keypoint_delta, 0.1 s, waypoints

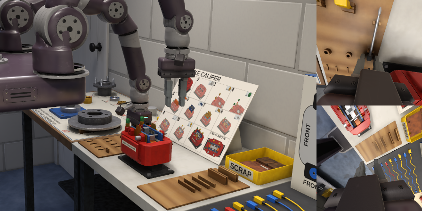R 59 301 1217, 1 100 0, 98 -1 22, 28. L -51 539 1539, 0 100 0, 54 0 -84, 28. Base. Camera 557, 1 25 97, 100 -4 0

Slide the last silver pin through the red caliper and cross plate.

R500500500501501499500501500 L500500500485500523515500477 B500500500
